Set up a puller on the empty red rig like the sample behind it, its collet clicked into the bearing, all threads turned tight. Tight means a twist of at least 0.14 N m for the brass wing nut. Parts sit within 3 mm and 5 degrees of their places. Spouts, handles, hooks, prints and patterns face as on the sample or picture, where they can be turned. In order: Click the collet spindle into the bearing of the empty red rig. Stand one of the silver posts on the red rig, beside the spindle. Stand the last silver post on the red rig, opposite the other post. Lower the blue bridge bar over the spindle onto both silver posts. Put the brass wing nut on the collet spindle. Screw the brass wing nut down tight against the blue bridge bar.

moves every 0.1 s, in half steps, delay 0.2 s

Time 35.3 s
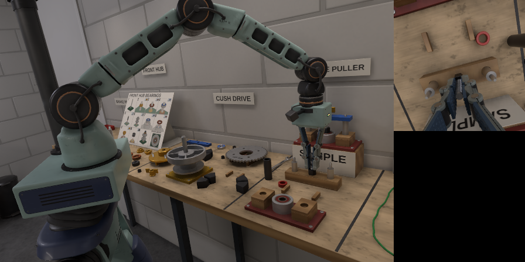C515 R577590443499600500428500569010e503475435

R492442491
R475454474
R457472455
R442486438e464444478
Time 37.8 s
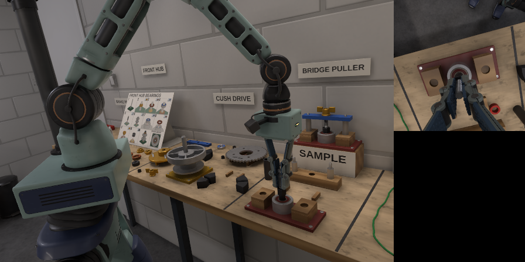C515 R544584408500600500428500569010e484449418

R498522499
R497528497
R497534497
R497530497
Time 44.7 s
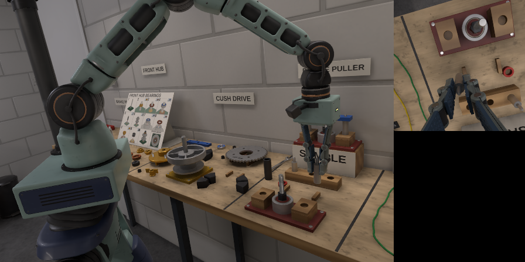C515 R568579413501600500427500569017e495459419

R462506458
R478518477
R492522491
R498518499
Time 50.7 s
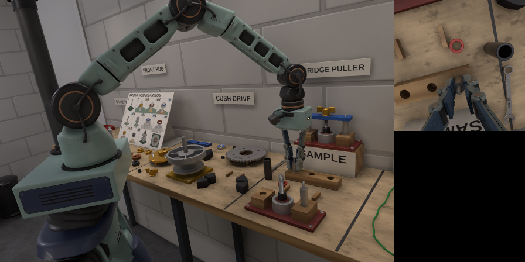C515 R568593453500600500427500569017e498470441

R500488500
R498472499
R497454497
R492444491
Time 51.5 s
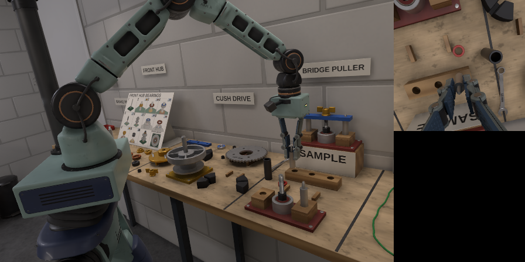C515 R564582449500600500427500569017e493462439

R429488429
R428490426
R428490426499500502500
R432490432
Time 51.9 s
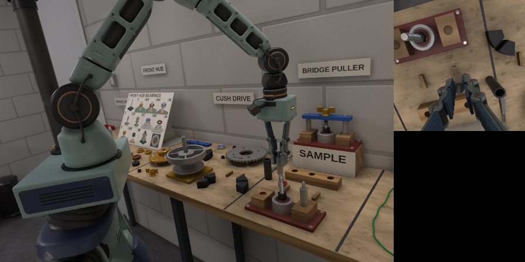C515 R549579434501600501428500569017e485451431

R444498445
R460508460
R479518478
R490522490
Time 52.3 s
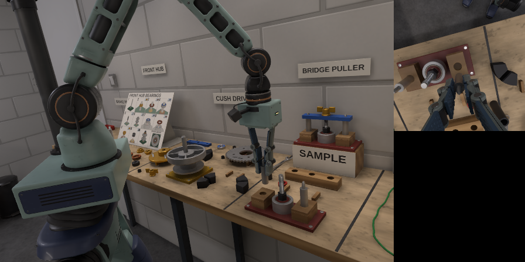C515 R536578421501600501427500569017e477443424

R497516497
R500506500
hold
hold
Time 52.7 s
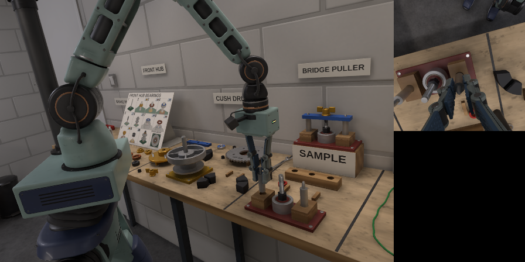C515 R534582419500600500427500569017e478444422

R502506501
R502512501
R502518501
R502520501
hold
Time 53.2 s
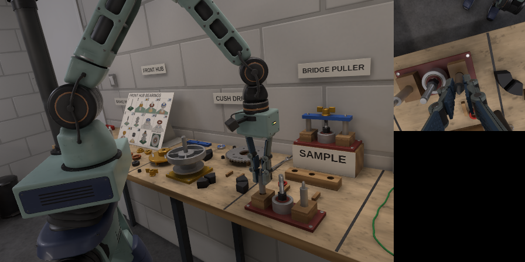C515 R534583419500600500427500569017e479445423

R500502500
hold
hold
R500500500500500500519
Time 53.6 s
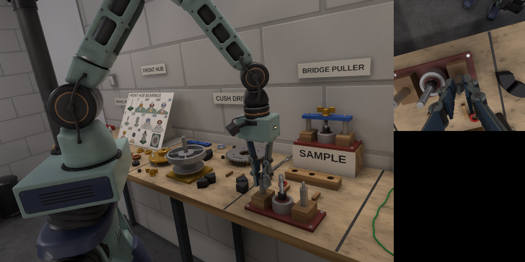C515 R534586419500600500427500569017e481446423

hold
hold
hold
hold
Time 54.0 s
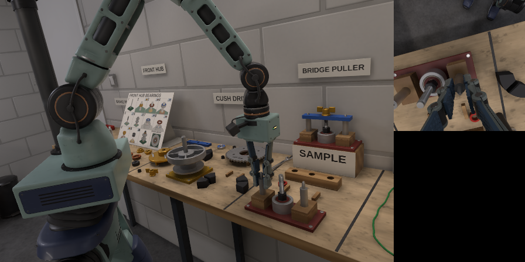C515 R534586419500600500427500569024e481446423

hold
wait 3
R510500510500500500504
R520500526500502500500
R530502552500504500500
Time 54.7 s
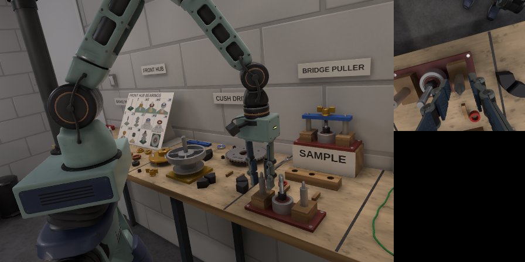C515 R534586419500600500427500569036e481446423

R535502577500508500500
R523500596500516500500
R502500602502524501500e494512565
R481500606502530501500
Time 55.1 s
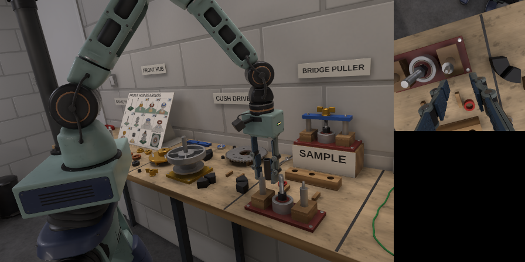C515 R540586430500600500430500571040e483449428

R465502603502532501500
R459502598502532501500
R455500600502534501500
R454502601502534501500
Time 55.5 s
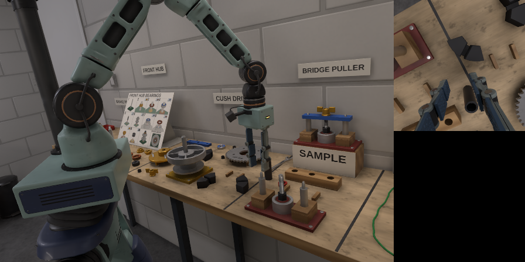C515 R537586452499600501446499584040e480451442

R455502603503534500500
R458502600503534500500
R457502597503534503500
R455502600503534503500
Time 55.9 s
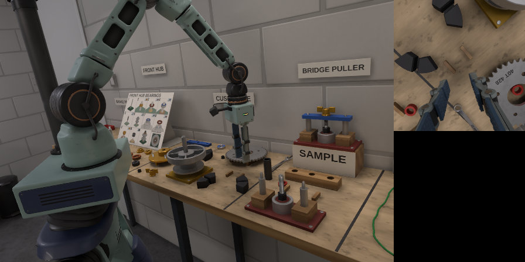C515 R528587474500600502469498595040e473451454

R456502598503534500500
R454500601503534500500
R456500598503534500500
R457502597503534500500e456524552
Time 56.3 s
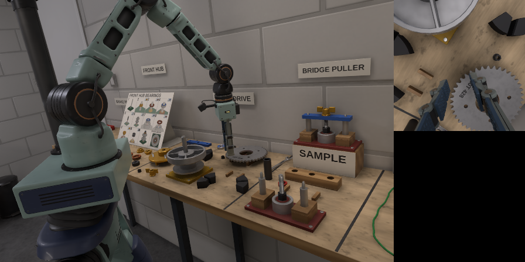C515 R519587496500600504494496600040e465453465

R456502601503534500500e453526552
R455502603503534500500e454530550
R458502600503534500500e457532547
R456502598503534500500
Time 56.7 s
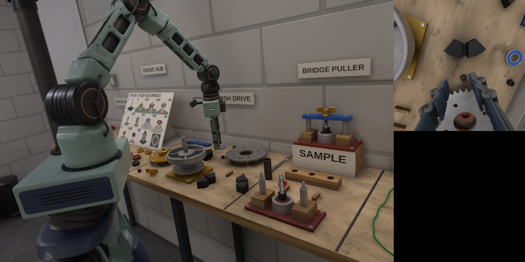C515 R509587517502600506519494598040e455458476

R458502600503534500500
R458502600503534500500
R458502600501534498500
R455502600503534497500
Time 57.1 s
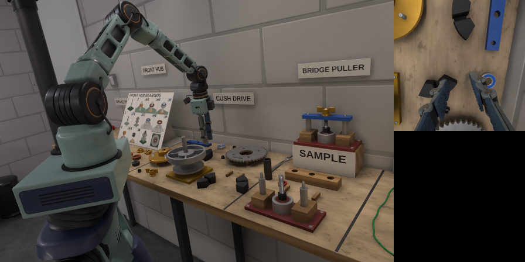C515 R500588539504600507544493590040e446466486

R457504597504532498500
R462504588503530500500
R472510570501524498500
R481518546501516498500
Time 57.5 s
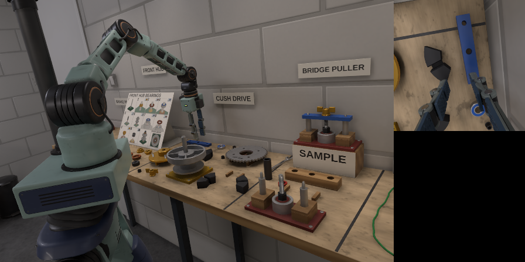C515 R491588561506600507564491576040e438478495

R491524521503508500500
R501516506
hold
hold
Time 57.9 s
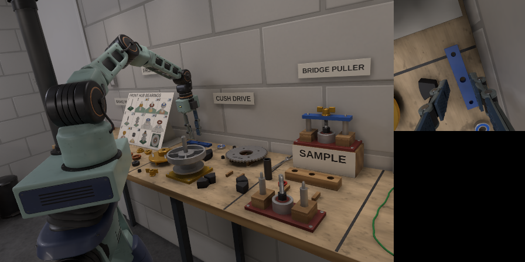C515 R486591572508599506574490567040e437488499

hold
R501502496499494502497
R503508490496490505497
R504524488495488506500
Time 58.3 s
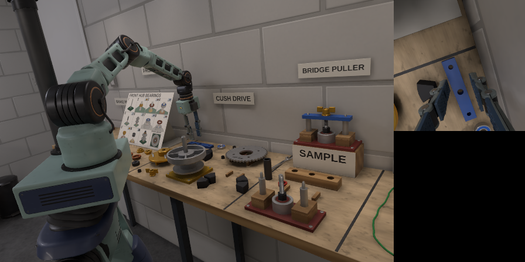C515 R486592572508599507574490567040e437488499

R503538490496490505500
R502538494
R500530497499498502500
hold
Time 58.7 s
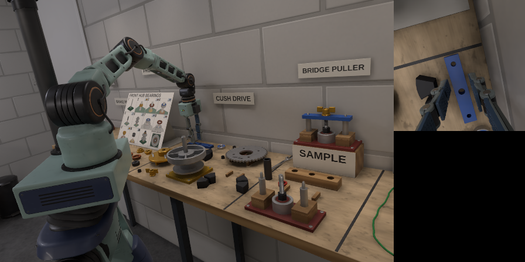C515 R487597570504600504569494573037e440491500

R500506500
hold
R500500500500500500463
hold
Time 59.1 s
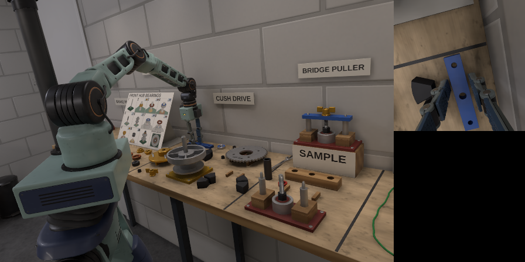C515 R487601569503600504568495573037e441493500

hold
hold
hold
hold
